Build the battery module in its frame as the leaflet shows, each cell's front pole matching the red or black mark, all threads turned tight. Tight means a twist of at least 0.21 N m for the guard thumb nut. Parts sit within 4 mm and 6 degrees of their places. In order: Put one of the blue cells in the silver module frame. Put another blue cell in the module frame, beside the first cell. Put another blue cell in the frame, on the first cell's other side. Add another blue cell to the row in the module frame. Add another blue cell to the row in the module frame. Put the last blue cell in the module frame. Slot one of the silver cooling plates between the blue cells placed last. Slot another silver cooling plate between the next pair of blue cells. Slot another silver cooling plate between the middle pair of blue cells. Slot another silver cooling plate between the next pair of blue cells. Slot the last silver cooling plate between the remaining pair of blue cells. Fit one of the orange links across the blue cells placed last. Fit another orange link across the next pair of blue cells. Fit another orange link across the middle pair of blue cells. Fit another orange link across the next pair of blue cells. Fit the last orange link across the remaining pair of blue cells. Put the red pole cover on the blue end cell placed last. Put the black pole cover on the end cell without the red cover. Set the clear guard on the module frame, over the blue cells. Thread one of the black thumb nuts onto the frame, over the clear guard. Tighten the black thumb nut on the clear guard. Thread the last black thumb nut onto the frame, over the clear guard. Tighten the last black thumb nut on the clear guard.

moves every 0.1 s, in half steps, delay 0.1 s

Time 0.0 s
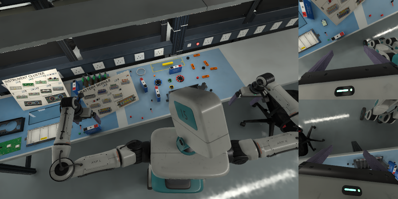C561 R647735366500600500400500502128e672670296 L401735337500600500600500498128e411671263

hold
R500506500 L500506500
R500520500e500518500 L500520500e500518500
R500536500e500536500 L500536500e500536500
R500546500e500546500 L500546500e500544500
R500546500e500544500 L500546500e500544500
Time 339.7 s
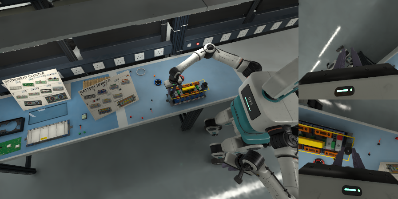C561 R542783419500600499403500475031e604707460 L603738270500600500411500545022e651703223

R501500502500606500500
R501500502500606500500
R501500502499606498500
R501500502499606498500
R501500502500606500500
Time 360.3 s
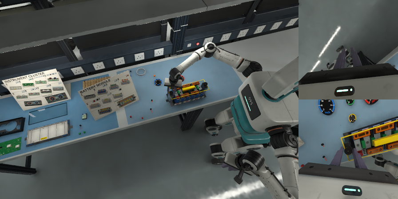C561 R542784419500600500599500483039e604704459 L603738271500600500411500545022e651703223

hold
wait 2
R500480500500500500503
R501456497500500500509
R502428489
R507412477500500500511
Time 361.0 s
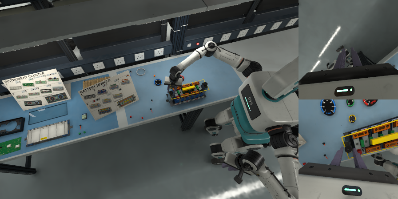C561 R542778419500600500599500483040e604702459 L603738271500600500411500545022e651703223

R515416450
R519432428
R522446412
R524454411
R520466430
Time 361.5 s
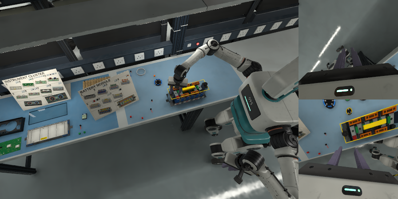C561 R546758401499600500599501483050e603693453 L603738271500600500411500545022e651703223

R513478451
R506490475
hold
hold
hold
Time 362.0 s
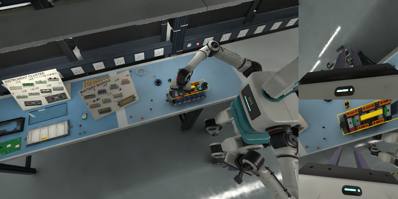C561 R549754392500600501599501483050e601690446 L603738271500600500411500545022e651703223

hold
hold
hold
hold
hold
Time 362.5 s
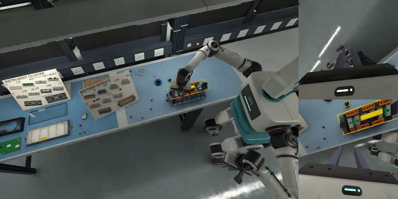C561 R549754392500600500599500483050e601690447 L603738271500600500411500545022e651703223

hold
hold
hold
hold
hold
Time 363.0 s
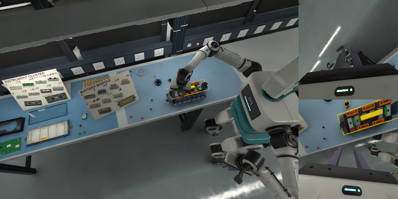C561 R549754392500600500599500483050e601690447 L603738271500600500411500545022e651703223

done
